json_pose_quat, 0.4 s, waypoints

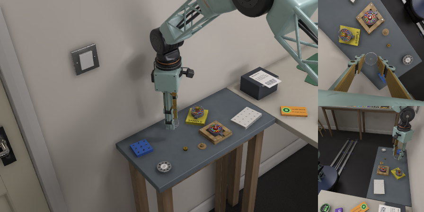R 993 -14 81, 1 0 -100, -67 74 -1, 52. Camera 70 636 990, 67 -43 -60, -58 -81 -7
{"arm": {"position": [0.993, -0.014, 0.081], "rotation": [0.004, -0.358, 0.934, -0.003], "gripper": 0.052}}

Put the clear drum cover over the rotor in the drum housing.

{"arm": {"position": [0.924, -0.102, 0.084], "rotation": [0.001, -0.487, 0.873, 0.001], "gripper": 0.048}}
